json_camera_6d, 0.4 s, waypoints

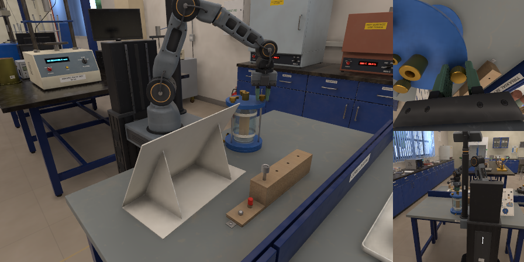R 272 -143 1015, 2 92 40, 99 3 -13, 27. Base. Camera 1334, -3 -92 -39
{"arm": {"position": [0.272, -0.143, 1.015], "rotation": [0.128, -0.398, 0.908, 0.991, 0.029, -0.127], "gripper": 0.027}, "base": [0.000, 0.000, 0.000]}

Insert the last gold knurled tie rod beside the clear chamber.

{"arm": {"position": [0.272, -0.143, 1.015], "rotation": [0.566, -0.343, 0.749, 0.824, 0.206, -0.528], "gripper": 0.000}, "base": [0.000, 0.000, -0.001]}
